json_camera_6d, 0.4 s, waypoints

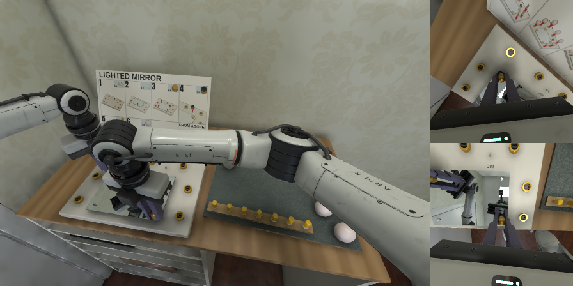R -163 185 479, 0 72 69, 96 19 -20, 21. L -323 89 577, 1 72 70, 79 -43 44, 21. Base. Head -11 44. Camera 1340, 0 -72 -70
{"right": {"position": [-0.163, 0.185, 0.479], "rotation": [0.275, -0.668, 0.691, 0.961, 0.191, -0.198], "gripper": 0.021}, "left": {"position": [-0.323, 0.089, 0.577], "rotation": [-0.614, -0.548, 0.568, 0.789, -0.432, 0.437], "gripper": 0.021}, "base": [0.000, 0.000, 0.000], "head": [-0.191, 0.769]}

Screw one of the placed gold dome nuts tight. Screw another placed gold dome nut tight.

{"right": {"position": [-0.163, 0.185, 0.480], "rotation": [0.904, -0.296, 0.309, 0.428, 0.629, -0.649], "gripper": 0.036}, "left": {"position": [-0.323, 0.089, 0.577], "rotation": [0.189, -0.682, 0.706, 0.982, 0.127, -0.140], "gripper": 0.031}, "base": [0.000, 0.000, 0.000], "head": [-0.190, 0.769]}
